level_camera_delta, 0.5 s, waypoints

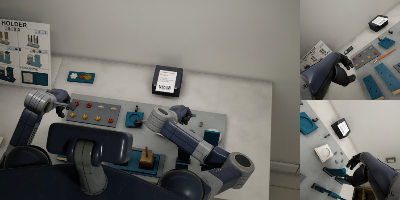R 98 1458 925, 42 90 -8, 18 0 98, 22, tips 15 28 124, 24 65 125, 6 65 125, -10 40 66, -21 39 60. L -345 1395 958, 1 100 0, -18 0 -98, 22, tips 15 -28 125, 23 -65 125, 6 -65 125, -10 -40 67, -21 -39 60. Base. Camera 1621, -1 81 58, 100 2 0

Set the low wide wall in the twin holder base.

R500537500500500500501t500500500i500500500m500500500r500500500l500500500 L500501500500500500501t500500500i500500500m500500500r500500500l500500500 B500500500
